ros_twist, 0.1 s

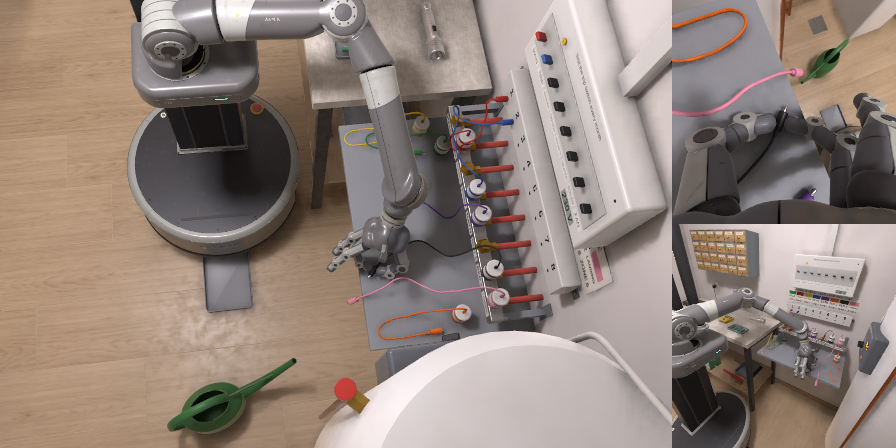R 577 424 13, 45 -23 -86, -41 -91 3, 10, tips 0 -23 161, 30 98 175, 0 11 162, -30 99 175. Base. Camera 955 191 1597, -30 9 -95, 11 99 6

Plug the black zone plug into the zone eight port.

twist: {linear: {x: 0.000, y: 0.000, z: 0.000}, angular: {x: 0.00, y: 0.00, z: 0.00}}
gripper: {position: 0.024}
thumb: {thumb_x: 0.000, thumb_y: -0.003, thumb_z: -0.010}
index: {index_x: 0.000, index_y: 0.089, index_z: -0.054}
middle: {middle_x: 0.000, middle_y: 0.029, middle_z: -0.006}
ring: {ring_x: 0.000, ring_y: 0.079, ring_z: -0.049}
cmd_vel: {linear: {x: 0.000, y: 0.000}, angular: {z: 0.00}}
